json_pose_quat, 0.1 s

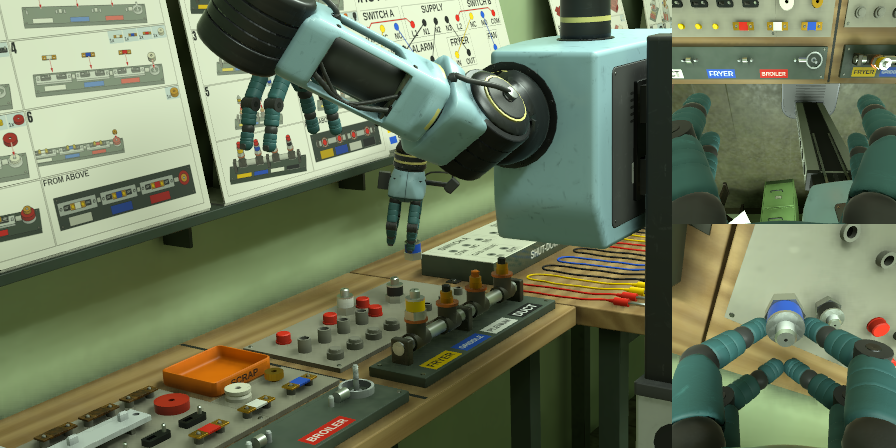R 575 -344 97, 13 7 -99, -49 87 0, 23, tips 19 -19 131, 19 21 131, -19 7 127, -19 -8 127. L 359 202 388, 0 0 -100, 0 -100 0, 112, tips 19 66 131, 19 -66 131, -19 -66 131, -19 66 131. Base. Camera -544 1279 597, 60 -77 -23, -79 -60 -5
{"right": {"position": [0.575, -0.344, 0.097], "rotation": [0.072, -0.253, 0.965, 0.017], "gripper": 0.023, "thumb": [0.019, -0.019, 0.131], "index": [0.019, 0.021, 0.131], "middle": [-0.019, 0.007, 0.127], "ring": [-0.019, -0.008, 0.127]}, "left": {"position": [0.359, 0.202, 0.388], "rotation": [0.000, 1.000, 0.001, -0.001], "gripper": 0.112, "thumb": [0.019, 0.066, 0.131], "index": [0.019, -0.066, 0.131], "middle": [-0.019, -0.066, 0.131], "ring": [-0.019, 0.066, 0.131]}, "base": [0.000, 0.000, 0.000]}

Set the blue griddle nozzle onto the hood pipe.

{"right": {"position": [0.550, -0.326, 0.149], "rotation": [0.065, -0.266, 0.962, 0.018], "gripper": 0.006, "thumb": [0.019, -0.009, 0.128], "index": [0.019, 0.004, 0.125], "middle": [-0.019, 0.006, 0.127], "ring": [-0.019, -0.007, 0.127]}, "left": {"rotation": [0.000, 1.000, 0.001, 0.000]}}
